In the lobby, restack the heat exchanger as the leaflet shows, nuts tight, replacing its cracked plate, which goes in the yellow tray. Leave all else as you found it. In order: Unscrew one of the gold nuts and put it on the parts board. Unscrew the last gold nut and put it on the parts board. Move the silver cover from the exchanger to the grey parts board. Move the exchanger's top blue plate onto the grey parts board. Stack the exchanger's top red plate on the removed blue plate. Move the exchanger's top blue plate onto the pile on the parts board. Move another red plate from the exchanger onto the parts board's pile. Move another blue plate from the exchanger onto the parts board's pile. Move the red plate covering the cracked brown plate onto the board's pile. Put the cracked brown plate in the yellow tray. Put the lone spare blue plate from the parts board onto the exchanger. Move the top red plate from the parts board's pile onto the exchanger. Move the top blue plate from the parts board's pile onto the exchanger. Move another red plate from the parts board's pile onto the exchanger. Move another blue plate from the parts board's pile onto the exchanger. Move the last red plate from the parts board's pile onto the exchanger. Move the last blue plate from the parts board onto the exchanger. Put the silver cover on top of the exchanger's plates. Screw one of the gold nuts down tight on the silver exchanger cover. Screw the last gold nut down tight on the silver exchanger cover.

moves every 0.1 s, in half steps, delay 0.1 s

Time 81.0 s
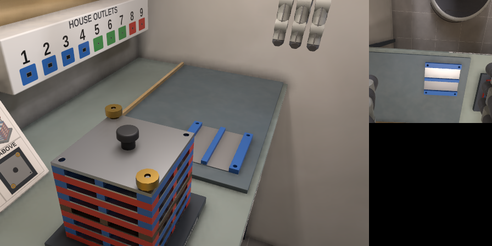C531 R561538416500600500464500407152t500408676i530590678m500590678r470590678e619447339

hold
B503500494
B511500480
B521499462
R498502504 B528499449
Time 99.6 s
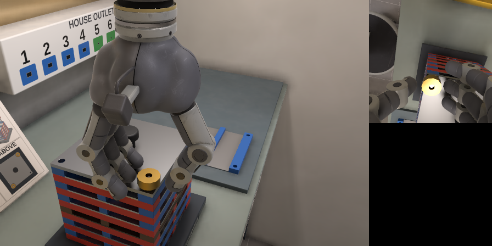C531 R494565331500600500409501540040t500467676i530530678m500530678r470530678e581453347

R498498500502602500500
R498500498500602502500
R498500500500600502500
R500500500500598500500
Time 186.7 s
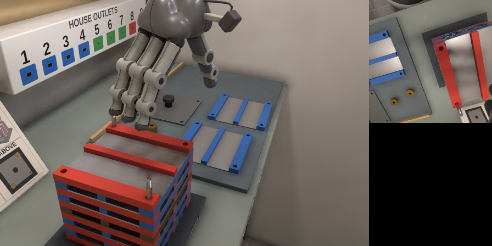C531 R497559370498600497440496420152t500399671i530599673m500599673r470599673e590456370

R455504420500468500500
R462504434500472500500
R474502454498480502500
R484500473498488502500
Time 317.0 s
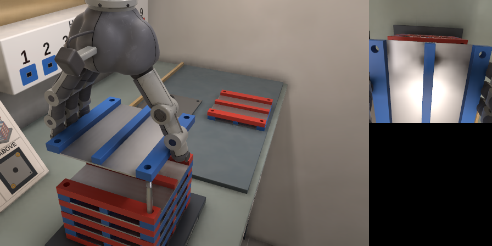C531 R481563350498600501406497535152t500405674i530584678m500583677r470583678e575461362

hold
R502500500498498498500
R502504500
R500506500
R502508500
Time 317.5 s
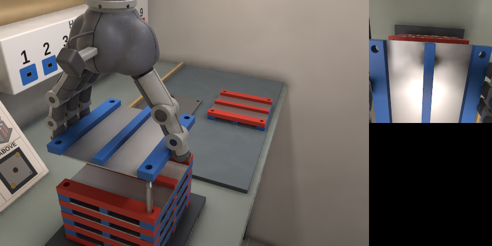C531 R481563350499600500406499534152t500405674i530584678m500583677r470583678e574461363

R502510500
R500510500
R500510500
R500508500
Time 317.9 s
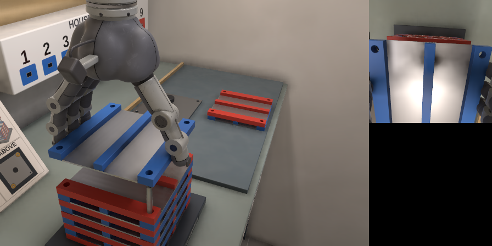C531 R481565350499600500406499534152t500405674i530584678m500583677r470583678e574462363

hold
R500500500
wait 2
R500506500
R500516500i500484504m500472505r500476505
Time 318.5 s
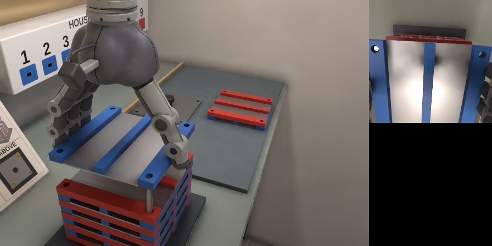C531 R481567350498600500406498534152t500405674i530584678m500583677r470583678e573462364

R502528500
R502538500e489512513
R500540500
R500534502
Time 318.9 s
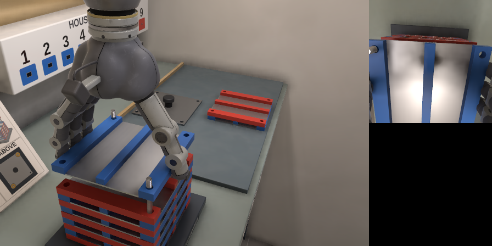C531 R481574350499600500406499534152t500405674i530584678m500583677r470583678e570465366

R500524500
R502516498t500530509i500488503m500479504r500482504
Rt500510504i500496501m500493502r500494502
R500500500t500499500i500501500m500501500r500501500
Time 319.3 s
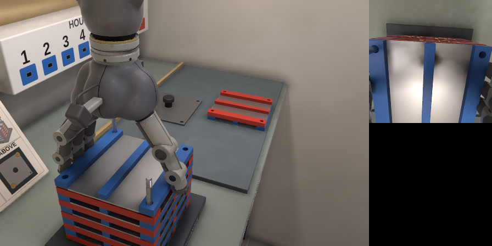C531 R481579350499600500406499534152t500404674i530584678m500583677r470583678e569466366

Rt500498499i500502500m500502500r500502500
Rt500498499i500503500m500503500r500503500
Rt500497498i500504500m500504500r500504500
Rt500491494i500512496m500514496r500513496
Rt500493496m500512496
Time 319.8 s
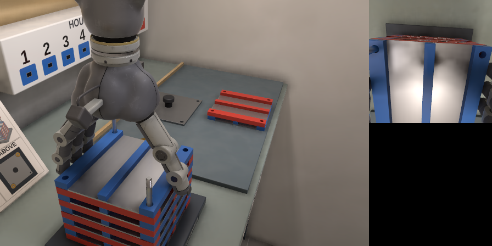C531 R481579350498600500406498534152t500400672i530589677m500589677r470589678e569466366

Rt500498498i500508496r500508496
Rt500503501r500503498
hold
hold
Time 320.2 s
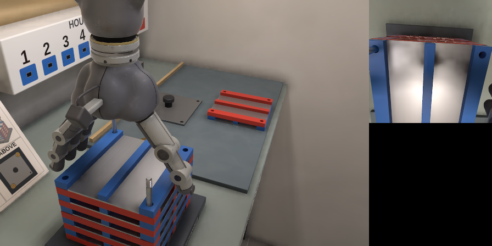C531 R481579350498600500406498534152t500398670i530599673m500599673r470598673e569466366

Rt500501501
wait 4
R500488500
R500474500
R502454500
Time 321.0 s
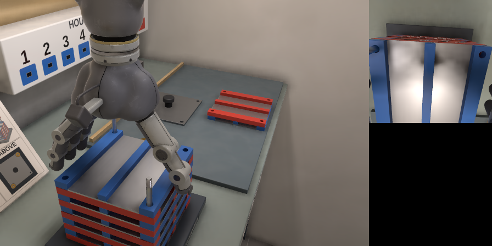C531 R481577350498600500406499534152t500399671i530599673m500599673r470599673e570465366

R502438502
R505424510500496500500
R514426523500490500500
R532446547500480500500
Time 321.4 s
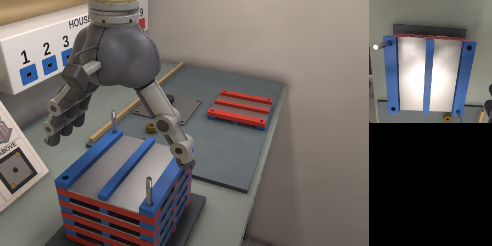C531 R482563352498600500405498532152t500399671i530599673m500599673r470599673e577460363

R546472570500472500500e551482518
R555492583500468498500
R557500585500466498500
R557502583500464500500
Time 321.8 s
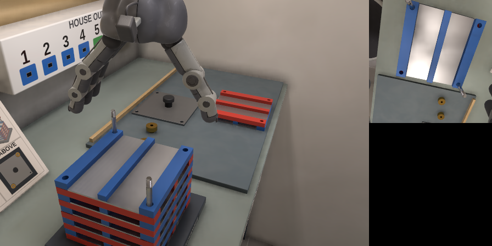C531 R492557368498600500401498510152t500399671i530599673m500599673r470599673e589456367

R557502583500464500500
R557502585500466500500
R557502585500466498500e540500524
R557506585500464498500
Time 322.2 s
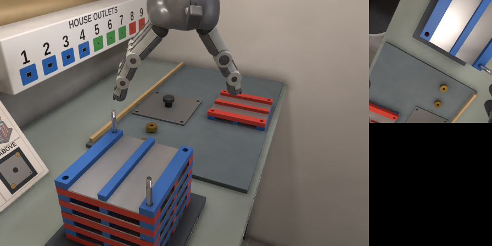C531 R504558387497600499402497483152t500399671i530599673m500599673r470599673e599454370

R557512585500466500500
R555520583500466500500
R553526581500466500500
R551536579500468500500
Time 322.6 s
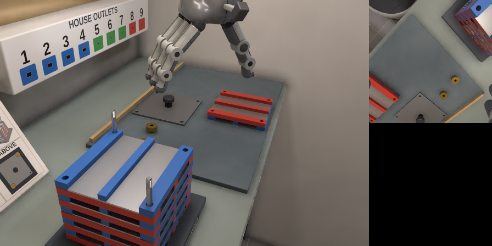C531 R517561405497600498410496456152t500399671i530599673m500599673r470599673e606456377

R552542577502468500500
R552544575502468498500e526524546
R550544575500470500500
R550544577500470500500
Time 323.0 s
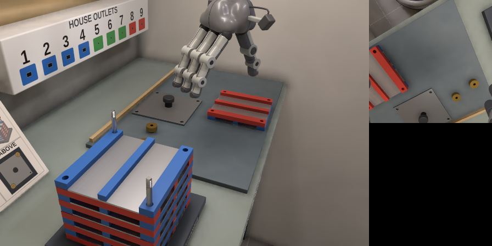C531 R528570422497600497424496435152t500399671i530599673m500599673r470599673e612461387

R552544577500470500500
R550544575500470500500
R550546577502468500500
R550546577502468500500
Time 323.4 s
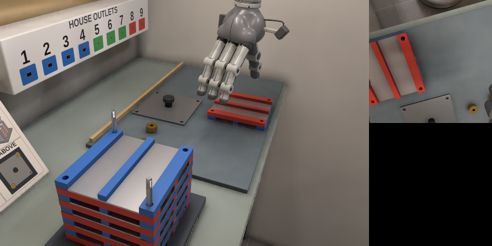C531 R539580440498600496442496419152t500399671i530599673m500599673r470599673e617469397

R550544573500470500500
R543542562500476500500
R532540549502480500500e517536532
R520534528502488500500
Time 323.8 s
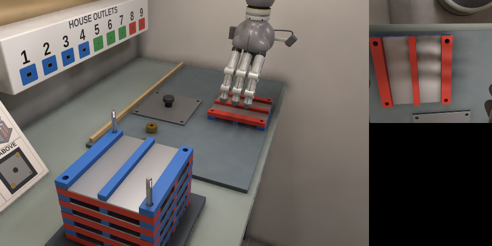C531 R549590455498600495461495408152t500399671i530599673m500599673r470599673e621478406

R509524513502496500500
R502512504
hold
R500500498500500500500
